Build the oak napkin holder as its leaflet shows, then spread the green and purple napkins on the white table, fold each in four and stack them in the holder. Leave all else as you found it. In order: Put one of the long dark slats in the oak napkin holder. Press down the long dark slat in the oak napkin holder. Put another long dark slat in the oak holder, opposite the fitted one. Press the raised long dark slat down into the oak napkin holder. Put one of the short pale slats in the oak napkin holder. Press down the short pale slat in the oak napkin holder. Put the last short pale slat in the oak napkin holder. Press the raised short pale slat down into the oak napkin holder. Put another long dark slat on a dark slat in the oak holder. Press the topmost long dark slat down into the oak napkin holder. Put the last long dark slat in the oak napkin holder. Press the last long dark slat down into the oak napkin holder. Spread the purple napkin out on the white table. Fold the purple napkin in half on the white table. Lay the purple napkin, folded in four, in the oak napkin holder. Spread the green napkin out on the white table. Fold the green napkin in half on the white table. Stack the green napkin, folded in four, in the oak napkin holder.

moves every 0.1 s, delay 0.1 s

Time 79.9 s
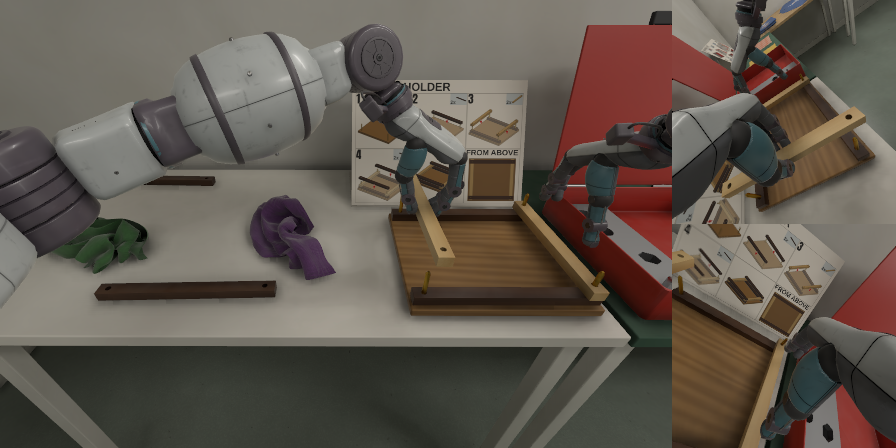C535 R606581373500600500506500600119t522488652i530628654m506628655e667527249 L540575373500600500400500500018t521462653i530424654m506423654e416544327 E500535

Le499498500
hold
hold
L500501500
L495509502500501500500
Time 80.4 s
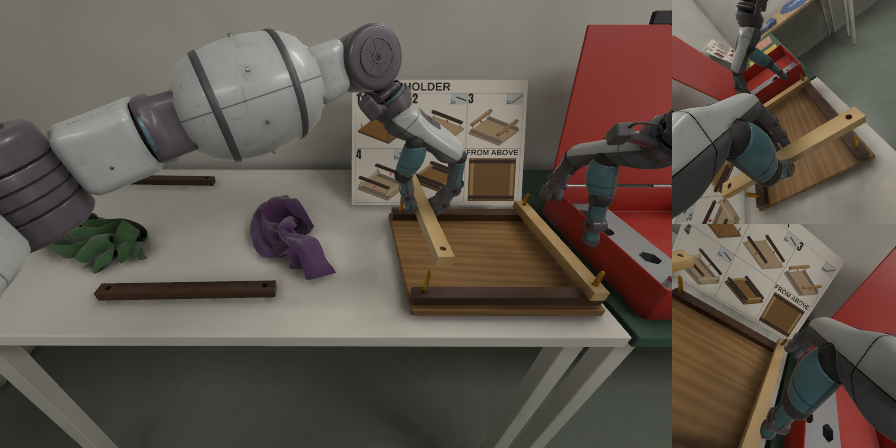C535 R606581373500600500506500600119t522488652i530628654m506628655e667526249 L539574373500600500400500500018t521462653i530424654m506423654e416542327 E500535

L491517504500502500500
L492519503
L497515501
L499513500
L500513500e498504499
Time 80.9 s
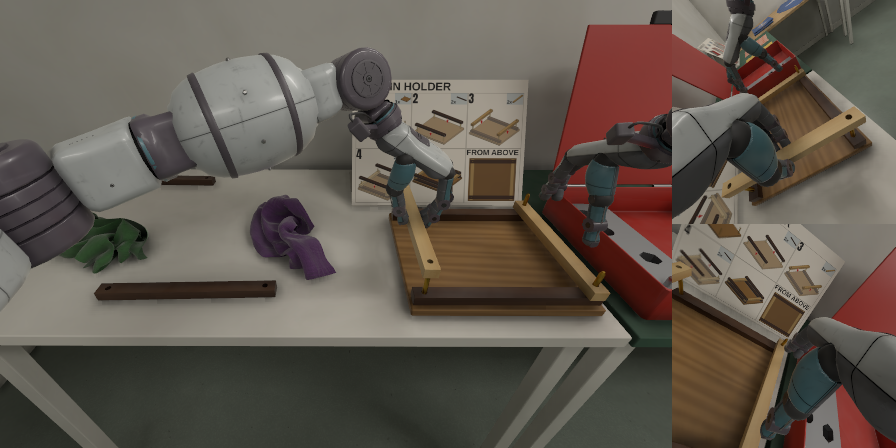C535 R606581373500600500506500600119t522488652i530628654m506628655e667526249 L537582374500600500400500501018t521462653i530424654m506423654e414547326 E500535

L500513500
L499512500
L499507500
hold
hold
hold
